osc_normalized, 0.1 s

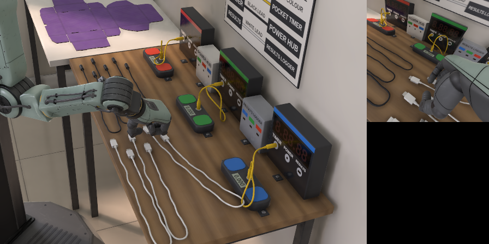R 413 159 815, -25 16 -96, 54 84 0, 12, tips 22 34 129, 23 79 131, 8 52 90, -13 48 79. Base. Camera 1005 -902 1702, -34 75 -57, 90 43 4

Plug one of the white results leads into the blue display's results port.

[-0.013, 0.032, -0.020, 0.000, 0.000, -0.016, 0.78, 0.000, 0.000, 0.000, 0.000, 0.000, 0.000, 0.000, 0.000, 0.000, 0.000, 0.000, 0.000, 0.000, 0.000, 0.000]
